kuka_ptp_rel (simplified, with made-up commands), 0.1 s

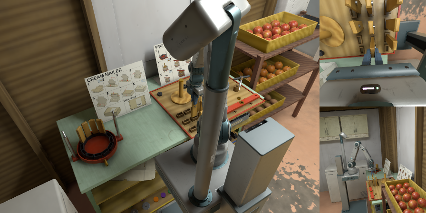R joints 29 21 4 132 -3 27 -113, 391 -159 157, 0 0 -100, -100 -1 0, 11. Torso joints 561. Base. Camera -379 450 1005, 66 -33 -67, -49 -87 -5

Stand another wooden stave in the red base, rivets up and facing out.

PTP_REL {A1 -2.56, A2 -2.43, A3 0.01, A4 -0.01, A5 0.33, A6 2.39, A7 4.89}
GRIP(0.0)
